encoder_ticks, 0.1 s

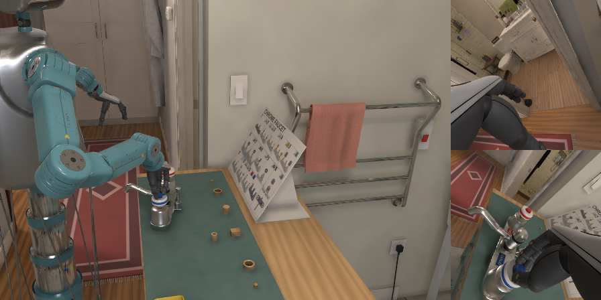R joints -31 59 3 131 54 -49 -8, 285 -290 128, -1 0 -100, 78 63 -1, 12, tips 16 32 125, 24 58 126, 6 60 126. L joints 49 78 -80 131 23 -62 83, 371 336 162, 0 0 -100, -98 -20 0, 96, tips 15 12 123, 21 -106 124, 4 -106 125. Torso joints 482. Base. Camera -210 -1383 780, 52 76 -39, 83 -55 2
1699,2714,2084,3542,2658,1491,1956,12,16,32,125,24,58,126,6,60,126,2602,2941,1142,3533,2309,1343,2993,96,15,12,123,21,-106,124,4,-106,125,482,0,0,2048

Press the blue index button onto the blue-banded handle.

1699,2716,2086,3542,2660,1490,1956,13,15,31,125,24,59,126,6,61,125,2602,2941,1142,3533,2309,1343,2993,96,15,12,123,21,-106,124,4,-106,125,482,0,0,2048
